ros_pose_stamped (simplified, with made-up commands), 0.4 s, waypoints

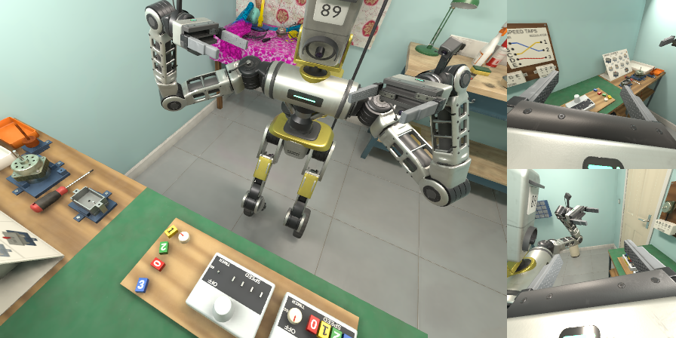R 306 -174 458, 12 99 -9, 98 -11 13, 110. L 349 171 445, 78 -63 -7, -62 -74 -25, 110. Base. Camera 803 92 678, -62 -22 -75, -41 91 8
right_pose: {position: {x: 0.3062, y: -0.1741, z: 0.4584}, orientation: {x: -0.519, y: -0.524, z: -0.535, w: 0.412}}
right_gripper: {position: 0.1100}
left_pose: {position: {x: 0.3488, y: 0.1713, z: 0.4446}, orientation: {x: 0.652, y: -0.331, z: 0.667, w: 0.143}}
left_gripper: {position: 0.1100}
base: {forward: 0.0000, left: 0.0000, turn_left: 0.000}

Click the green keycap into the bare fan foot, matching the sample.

right_pose: {position: {x: 0.3067, y: -0.1729, z: 0.4584}, orientation: {x: -0.519, y: -0.524, z: -0.535, w: 0.412}}
left_pose: {position: {x: 0.3491, y: 0.1718, z: 0.4446}, orientation: {x: 0.652, y: -0.331, z: 0.667, w: 0.144}}
base: {forward: 0.0869, left: 0.0053, turn_left: 0.115}
